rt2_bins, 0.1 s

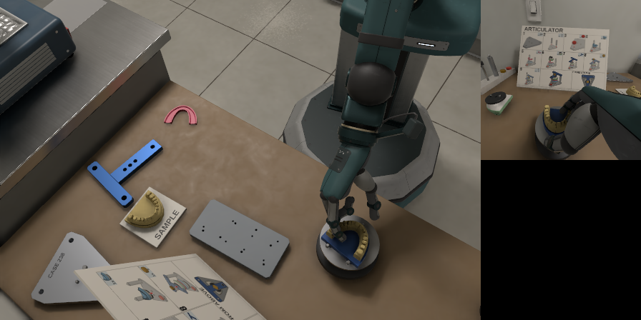R 658 80 79, 33 51 -80, 82 -58 -3, 33, tips 15 16 124, 15 84 125, 6 44 76. Camera 987 71 797, -45 -27 -85, -39 92 -9

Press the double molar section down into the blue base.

0 126 123 139 127 126 127 162 128 128 128 128 124 128 128 128 127
